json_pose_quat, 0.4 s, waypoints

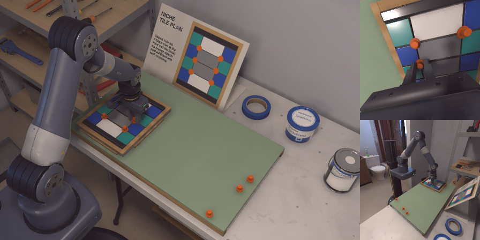R 500 72 816, 0 0 -100, -7 100 0, 22. Base. Camera -158 -632 1917, 52 39 -76, 60 -80 0
{"arm": {"position": [0.500, 0.072, 0.816], "rotation": [0.002, -0.036, 0.999, 0.000], "gripper": 0.022}, "base": [0.000, 0.000, 0.000]}

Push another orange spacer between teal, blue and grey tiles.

{"arm": {"position": [0.496, 0.062, 0.842], "rotation": [0.001, -0.039, 0.999, 0.000]}}
